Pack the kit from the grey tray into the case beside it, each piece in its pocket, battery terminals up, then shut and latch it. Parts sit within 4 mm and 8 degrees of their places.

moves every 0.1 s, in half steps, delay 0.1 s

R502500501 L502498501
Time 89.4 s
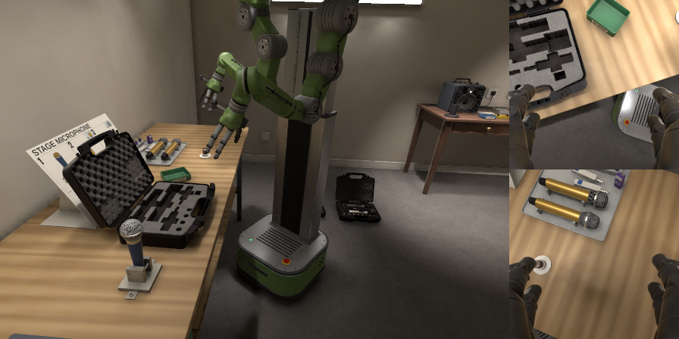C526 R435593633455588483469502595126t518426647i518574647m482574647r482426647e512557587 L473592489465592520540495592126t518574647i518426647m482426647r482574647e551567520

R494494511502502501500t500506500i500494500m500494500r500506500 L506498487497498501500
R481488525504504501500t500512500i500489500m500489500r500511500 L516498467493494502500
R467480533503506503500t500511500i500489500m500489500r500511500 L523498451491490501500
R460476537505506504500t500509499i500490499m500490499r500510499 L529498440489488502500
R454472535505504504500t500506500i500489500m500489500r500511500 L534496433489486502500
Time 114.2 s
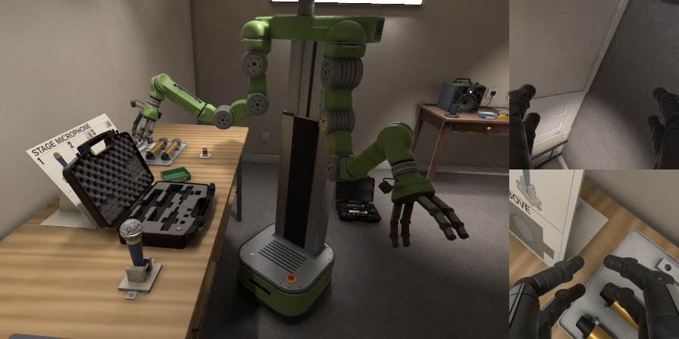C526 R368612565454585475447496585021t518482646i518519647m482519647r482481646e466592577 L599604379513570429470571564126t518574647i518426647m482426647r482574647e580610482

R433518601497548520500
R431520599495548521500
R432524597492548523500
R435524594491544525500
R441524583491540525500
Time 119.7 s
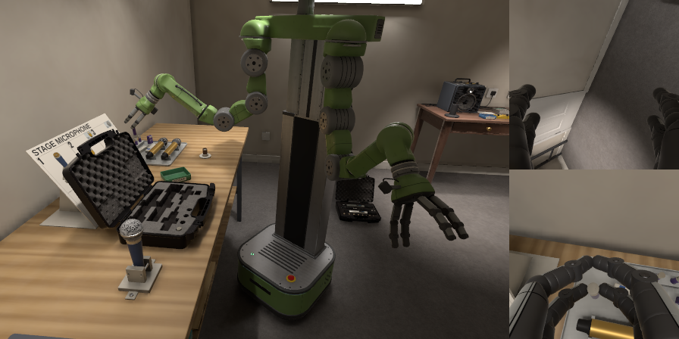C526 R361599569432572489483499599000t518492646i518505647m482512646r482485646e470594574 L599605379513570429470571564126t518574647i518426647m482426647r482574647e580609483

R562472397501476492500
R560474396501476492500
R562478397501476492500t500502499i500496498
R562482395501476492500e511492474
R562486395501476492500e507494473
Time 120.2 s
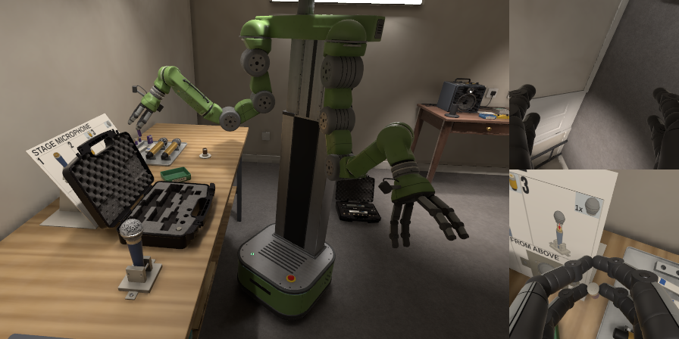C526 R378592541440576477463499593000t518492646i518505647m482512646r482485646e475591568 L599604379513570429470571564126t518574647i518426647m482426647r482574647e580609483

R562490395501476492500e506494472
R562492395503476492500
R563494393503476492500
R563500393503476492500
R562504395502476494500
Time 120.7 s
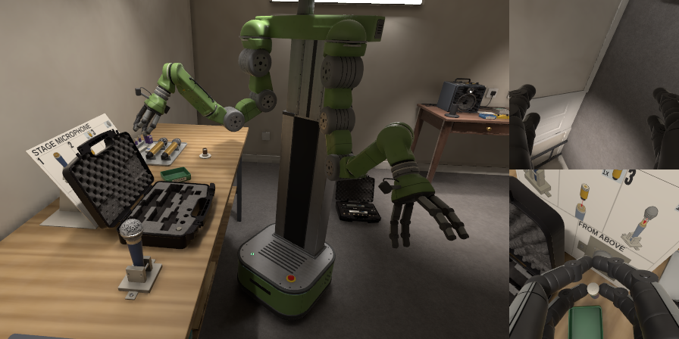C526 R394590512450581468445499583000t518492646i518505646m482512646r482485646e477589560 L599605379513570429470571564126t518574647i518426647m482426647r482574647e580609483

R562508395502476494500
R562510397502476494500
R562512397504476495500
R562516397504476495500e501494456
R561522399502476494500e499496455
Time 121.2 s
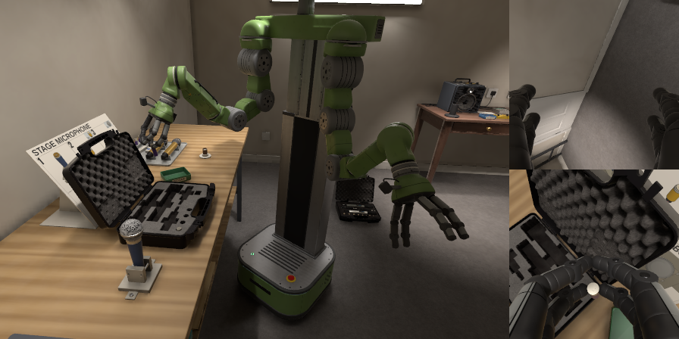C526 R411593484461584462428499570000t518492646i518505646m482512646r482485646e479586550 L599605379513570429470571564126t518574647i518426647m482426647r482574647e580609483

R559526398502478494500t500502499e499498453 Le501500498
R559528400504478495500e502492452
R559530400504478495500e505490451
R560534400503476497500e503494448 Le500498500
R560538402503476497500e506494447
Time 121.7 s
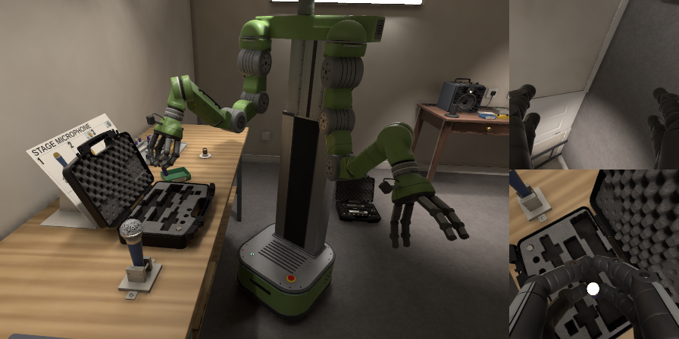C526 R427601456473587459416499554000t518492646i518505646m482512646r482485646e479585537 L599605379513570429470571564126t518574647i518426647m482426647r482574647e580609483

R557542403503478497500e506490447
R555546405503480497500e505490444 Le501500498
R549548414503480497500
R543548426501482498500
R529546453500488500500
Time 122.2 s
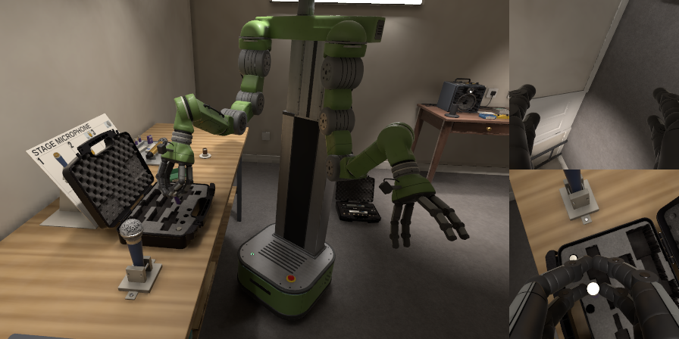C526 R442613431484590460407500537000t518492646i518505646m482512646r482485646e480581523 L599605379513570429470571564126t518574647i518426647m482426647r482574647e580609483

R514538479
R503522497498498499500
R499508502
hold
hold
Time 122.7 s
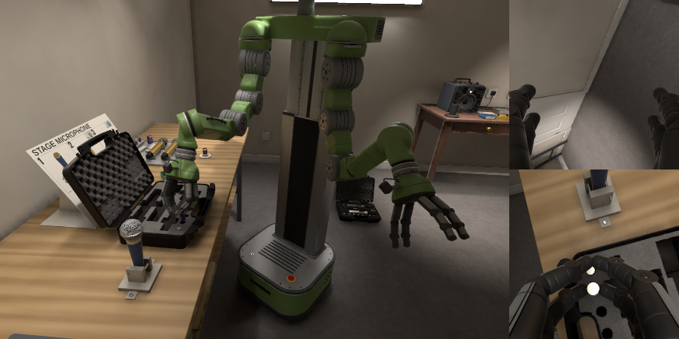C526 R445620426485590459406500533000t518492646i518505646m482512646r482485646e481582521 L599604379513570429470571564126t518574647i518426647m482426647r482574647e580609483

hold
hold
R499496504
R498496506
hold
hold
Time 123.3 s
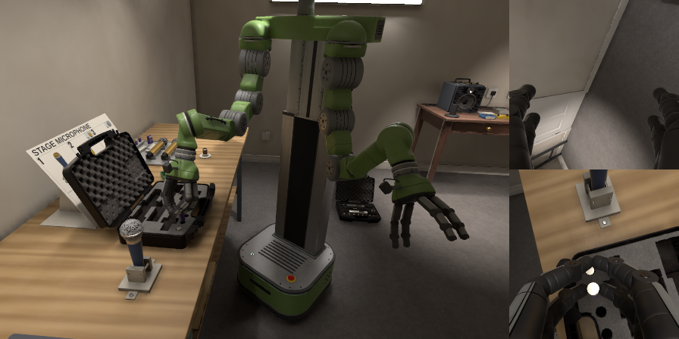C526 R445620426485590459406500533000t518492646i518505646m482512646r482485646e481582522 L599605379513570429470571564126t518574647i518426647m482426647r482574647e580609483

hold
R498502499
R499506497
R499508497501502498500
R498506499
R498504499i500497498
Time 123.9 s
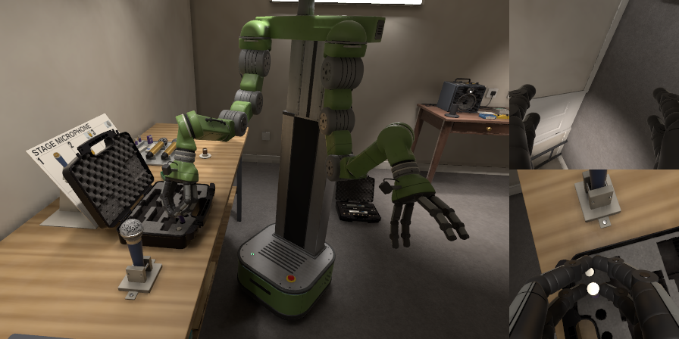C526 R445621425486590460406500534000t518492646i518505646m482512646r482485646e481582521 L599605379513570429470571564126t518574647i518426647m482426647r482574647e580609483

R499504502497500501500
R502504507490500505500
R504504514481500506500
R506504519473500510500
R507506524466500511500
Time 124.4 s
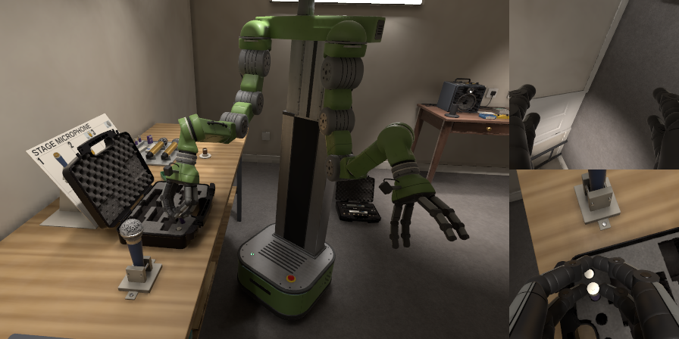C526 R445623426483586451406501534000t518492646i518505646m482512646r482485646e483589528 L599605379513570429470571564126t518574647i518426647m482426647r482574647e580609483

R508510524466500511500
R507514522471500511500
R504518512480500508500
R501522504
R499518502
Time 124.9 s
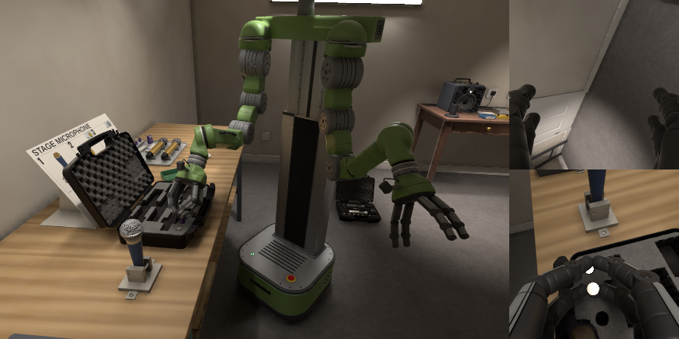C526 R446626430476570433406500534000t518492646i518505646m482512646r482485646e489599542 L599605379513570429470571564126t518574647i518426647m482426647r482574647e580609483

R499516502
hold
R501500503
hold
Ri500496498
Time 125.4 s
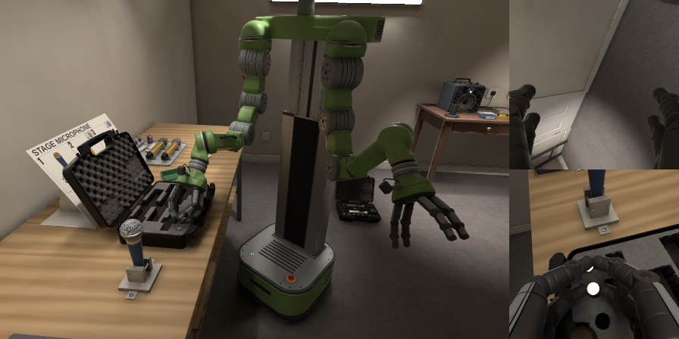C526 R446629430476570433406500534000t518492646i518505646m482512646r482485646e489600542 L599605379513570429470571564126t518574647i518426647m482426647r482574647e580609483

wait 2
Rt500501499i500498499m500496499r500504499
Rt500496500i500504500m500500499r500501499
Rt500491501i500511501m500504500r500498500
Rt500491501i500512501m500505500r500496500
Rm500505501
Rm500505501r500497501
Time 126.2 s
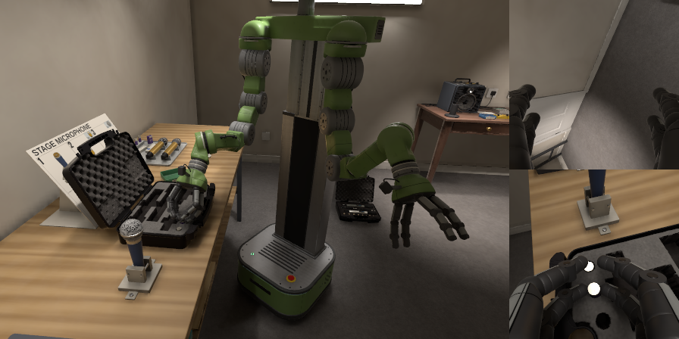C526 R446629430476570433406500534016t518483647i518515647m482516646r482484646e489600542 L599605379513570429470571564126t518574647i518426647m482426647r482574647e580609483

Rr500497501
Rr500499501
Rm500503500r500499500
hold
Rm500501500
Rm500498500
hold
R499488504
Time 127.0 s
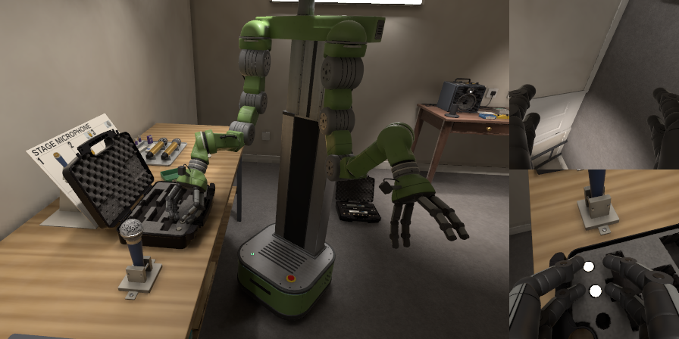C526 R446629430476570433406500534020t518482647i518518647m482519647r482482646e489600542 L599605379513570429470571564126t518574647i518426647m482426647r482574647e580609483

R498468506
R488448521501504498500t500499500
R474440550506512494500
R459440575508520490500
R449446590510524489500
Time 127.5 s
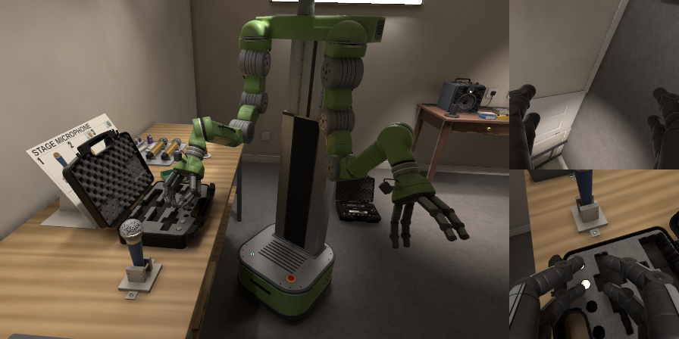C526 R441617439474573437409503541020t518481647i518518647m482518647r482481647e488597545 L599605379513570429470571564126t518574647i518426647m482426647r482574647e580609483

R446452600510526489500
R443454601510526489500
R443458601512528489500e488486517
R443462601512528491500e485488514
R443468603511530493500
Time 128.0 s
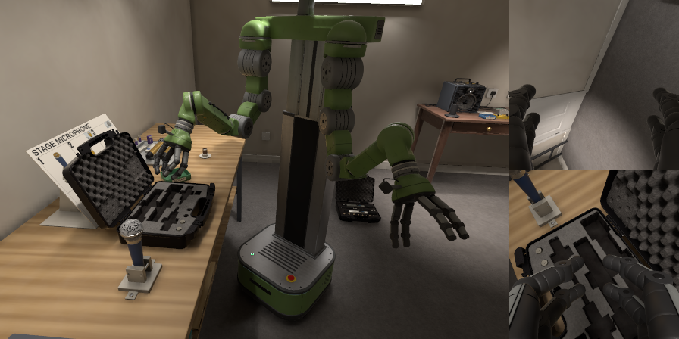C526 R427605465467581451422506562021t518481647i518518647m482518647r482481647e485594551 L599605379513570429470571564126t518574647i518426647m482426647r482574647e580609483

R442470605511530493500
R442472605511530493500
R442474605509532493500
R441478607508532494500
R441482608510532497500
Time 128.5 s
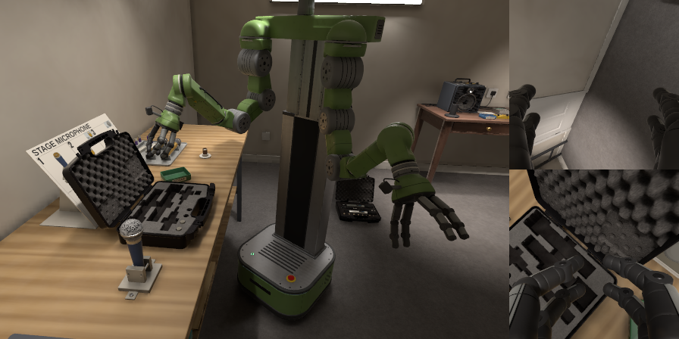C526 R411599493461586467442505581021t518481647i518518647m482518647r482481647e482589556 L599605379513570429470571564126t518574647i518426647m482426647r482574647e580609483

R441486607509532499500e486490516
R441488607509532499500e483494513
R441490607508534501500e482494515
R441494607506534502500e482494515
R441500607506532502500e481498517
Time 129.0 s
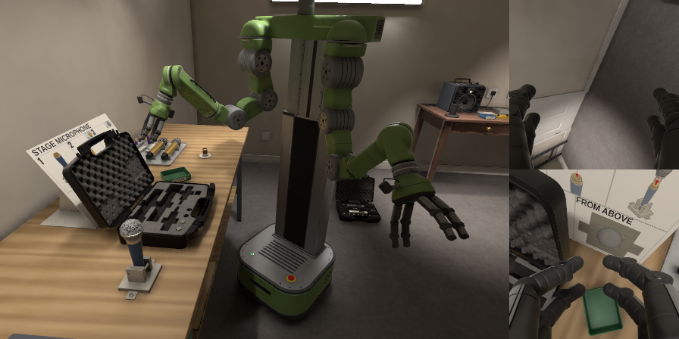C526 R395596521454588485468500595021t518481647i518518647m482518647r482481647e478587561 L599604379513570429470571564126t518574647i518426647m482426647r482574647e580609483

R441504608507532505500e480504516
R441506607506532506500e478508515 Le501502498
R441508607506532506500e480508516
R441510607506532508500e475508517 Le500498500
R443516607506532508500
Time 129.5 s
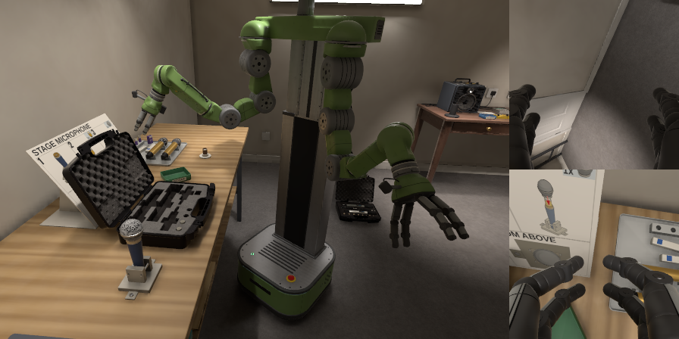C526 R379598549449586502496495600021t518481647i518518647m482518647r482481647e472588566 L599604379513570429470571564126t518574647i518426647m482426647r482574647e580609483

R443518607505532510500
R442522605504530512500
R443526603504530514500
R445528603504530514500
R445530603504530514500
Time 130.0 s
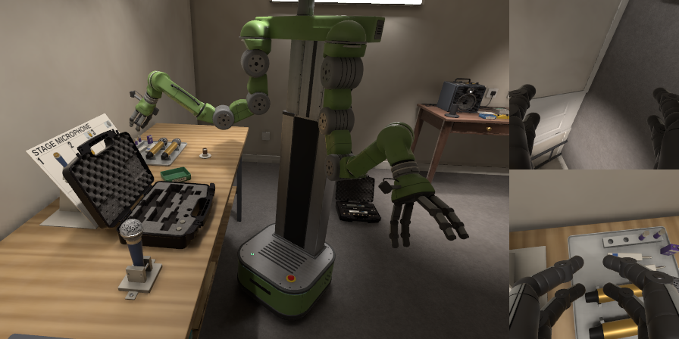C526 R364604577445581520525493597021t518481647i518518647m482518647r482481647e466591571 L599604379513570429470571564126t518574647i518426647m482426647r482574647e580609483

R445534602503528516500
R446540600502526518500
R446544600502526518500
R447544596502524518500
R452542587502522518500
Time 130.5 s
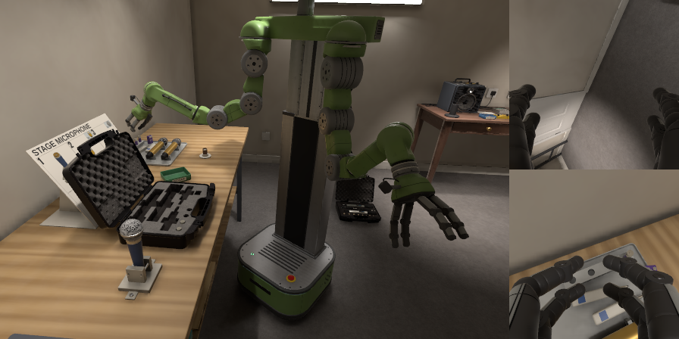C526 R349615604441573535548497588021t518481647i518518647m482518647r482481647e459592577 L599604379513570429470571564126t518574647i518426647m482426647r482574647e580609483

R463540570503518516500
R478536545503512510500
R489524524502506507500
R497510508501502504500
hold
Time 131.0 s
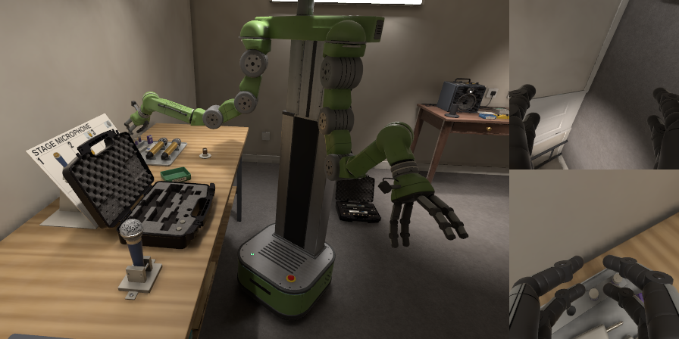C526 R343622615440568541557500582021t518481647i518518647m482518647r482481647e456593580 L599604379513570429470571564126t518574647i518426647m482426647r482574647e580609483

hold
hold
hold
R503500499
hold
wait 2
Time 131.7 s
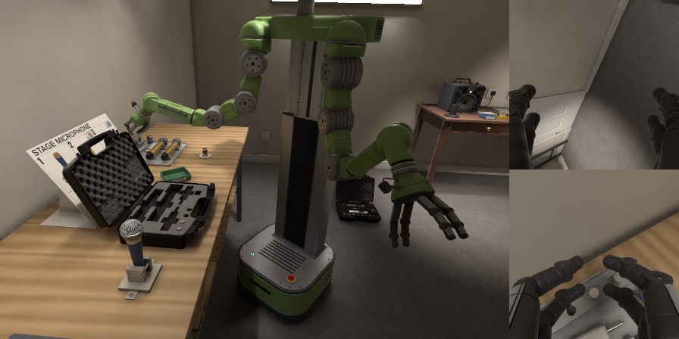C526 R343622615439568541556500583021t518481647i518518647m482518647r482481647e456593580 L599604379513570429470571564126t518574647i518426647m482426647r482574647e580609483

R500510500
R499522502
R499532502
R501532503
R502530501
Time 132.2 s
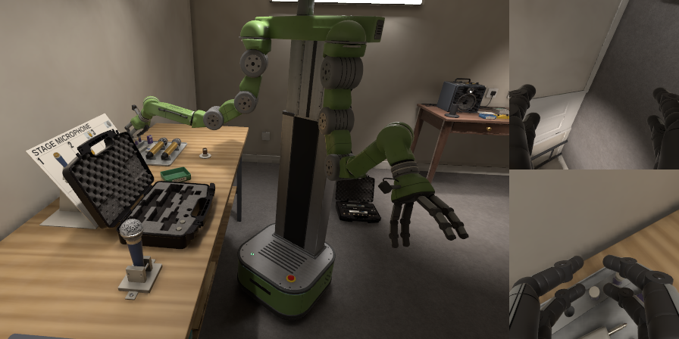C526 R342629615440568541557500583021t518481647i518518647m482518647r482481647e456594580 L599604379513570429470571564126t518574647i518426647m482426647r482574647e580609483

R502522501
R502510501
hold
hold
Rt500503500i500497500m500497500r500503500
Rt500506500i500494500m500495500r500505500
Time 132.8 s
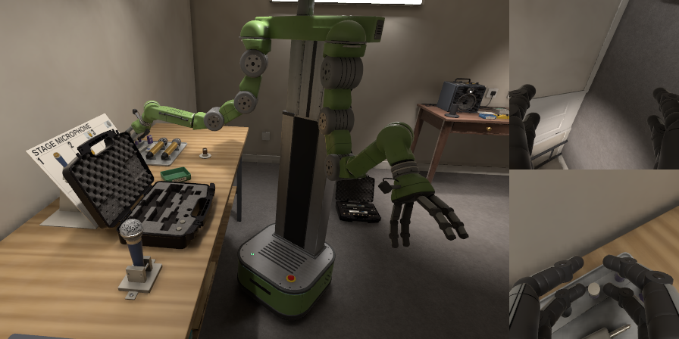C526 R343632615439568541556500583019t518482647i518517647m482518647r482482647e457595580 L599604379513570429470571564126t518574647i518426647m482426647r482574647e580609483

Rm500495500r500505500
Rt500506500i500494500m500495500r500505500
Rt500506500i500494500m500495500r500505500
Rt500506500i500494500m500499500r500501500
Rt500506499i500494499m500500499r500500499
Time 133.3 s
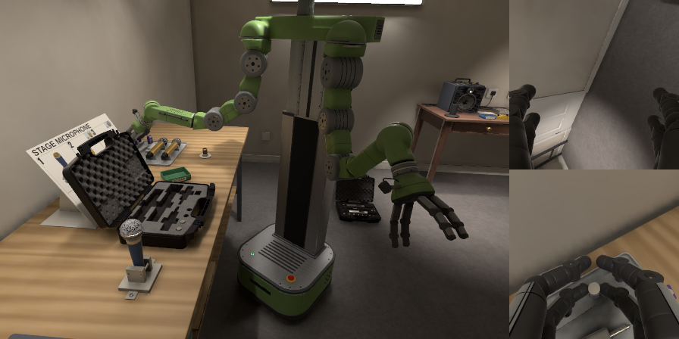C526 R343632615439568541556500583001t518492647i518508647m482513647r482486647e457595580 L599604379513570429470571564126t518574647i518426647m482426647r482574647e580609483

Rt500502499i500496498m500494498r500506498
Rt500504497i500493496m500489496r500511496
Rt500502499i500496498m500492498r500508498
hold
hold
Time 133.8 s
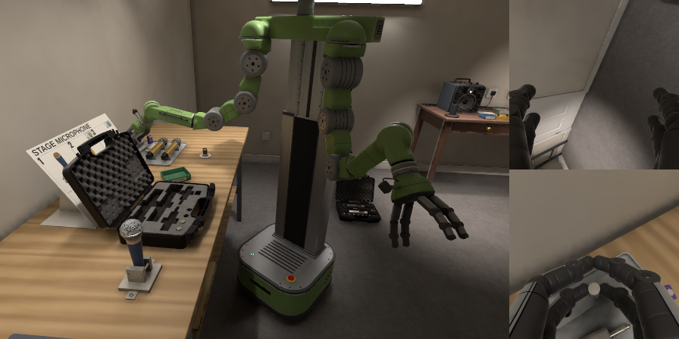C526 R343632615439568541556500583000t518493646i518506646m482513647r482487647e457595580 L599604379513570429470571564126t518574647i518426647m482426647r482574647e580609483

R502478501t500502499
R503452499
R505422493501498498500
R513410481499496496500
R531426449501488490500
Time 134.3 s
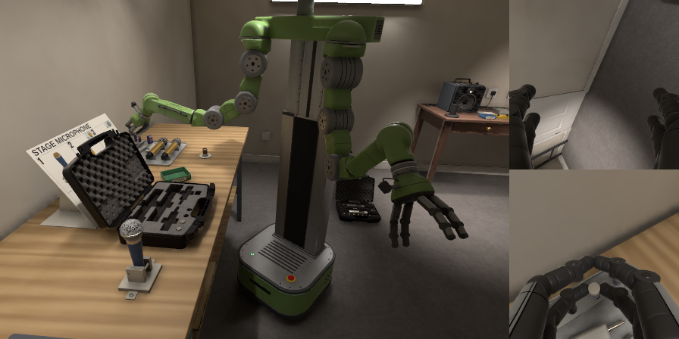C526 R344618613440569540555499583000t518493646i518506646m482513647r482487647e456592579 L599604379513570429470571564126t518574647i518426647m482426647r482574647e580609483

R550456418503480484500
R558476402503476480500e527510471 Le500498500
R559484398504476478500
R559488398503474480500
R562490397503472480500
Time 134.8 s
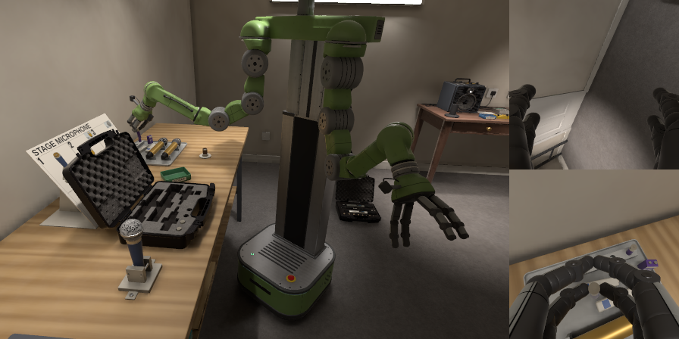C526 R358611587443577531535489593000t518493646i518506646m482513647r482487647e464593572 L599604379513570429470571564126t518574647i518426647m482426647r482574647e580609483

R562492397500472481500
R562492397500472481500
R562494397500472481500
R560494396500472481500
R559496398500470483500
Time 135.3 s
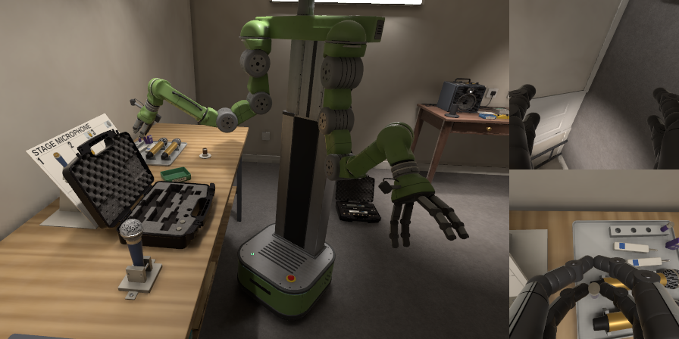C526 R374609559450585518508484598000t518493646i518506646m482513647r482487647e471592566 L599604379513570429470571564126t518574647i518426647m482426647r482574647e580609483

R561496399499470485500
R562498397499470485500
R560498396498470487500e512492477
R559498398498470487500e511492476
R560500396498468487500e509492475
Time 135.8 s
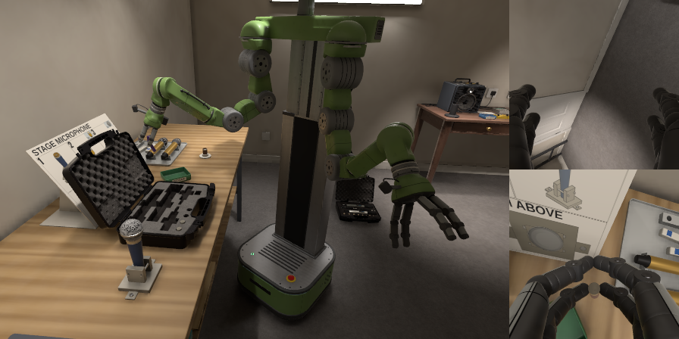C526 R390608532457590506480484597000t518493646i518506646m482513647r482487647e476590560 L599604379513570429470571564126t518574647i518426647m482426647r482574647e580609483

R562502397498468489500e509492475
R562502397495468490500e505494487 Le502506494
R560502396494468492500e509488475
R560504396494468492500e507490473
R559502398494468492500e504490470
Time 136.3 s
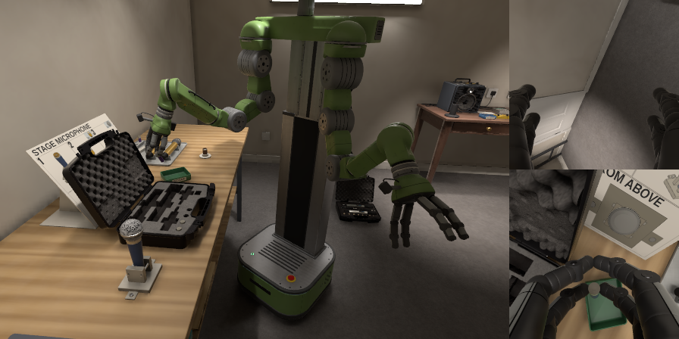C526 R406609503464593492452489587000t518493646i518506646m482513647r482487647e479588554 L599604379513570429470571564126t518574647i518426647m482426647r482574647e580609483

R561504399494468492500e503494467
R561506399494468494500e502498465 Le500498500
R562506397493468495500
R559506398492468497500
R559508398492468497500
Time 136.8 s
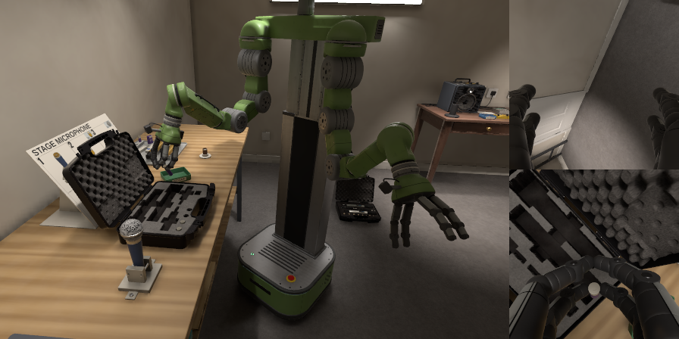C526 R423610475473594479428495569000t518493646i518506646m482513647r482487647e480586544 L599605379513570429470571564126t518574647i518426647m482426647r482574647e580609483

R559508400492468499500
R559508400490468499500
R561510399489468500500
R559514400489468502500
R554516407489470502500
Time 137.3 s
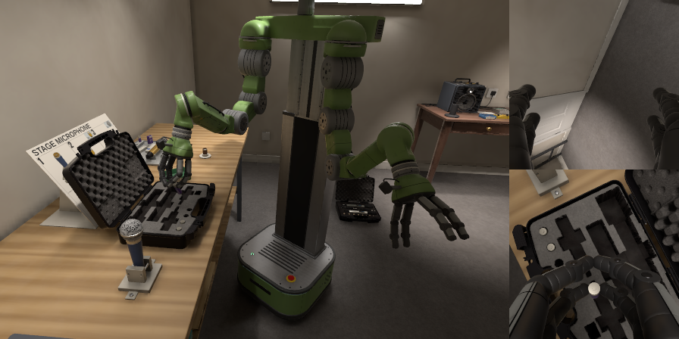C526 R439613447481592466411499546000t518493646i518506646m482513647r482487647e481585533 L599605379513570429470571564126t518574647i518426647m482426647r482574647e580609483

R547520419491474501500e504506463 Le500498500
R531526447494482500500
R515530476496490501500
R504522495
hold
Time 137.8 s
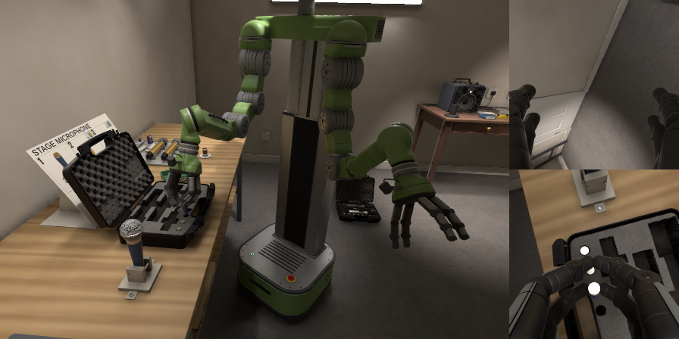C526 R446620434485590460406499533000t518493646i518506646m482513647r482487647e483586528 L599605379513570429470571564126t518574647i518426647m482426647r482574647e580609483

hold
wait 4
R499498504
hold
hold
hold
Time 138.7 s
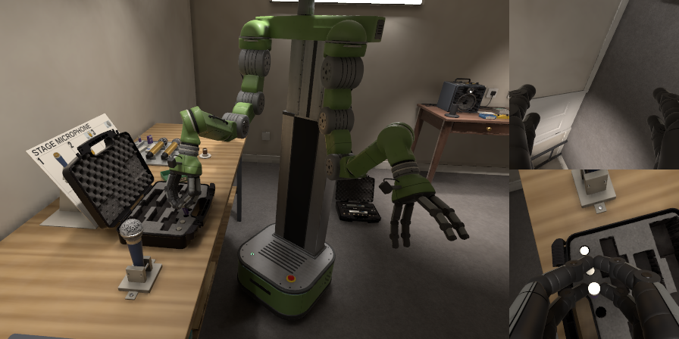C526 R446620434485590459406500533000t518493646i518506646m482513647r482487647e483587528 L599605379513570429470571564126t518574647i518426647m482426647r482574647e580608483

R499502502
R498506499
R498508499
R498506499
R500504500
R499502502497502501500
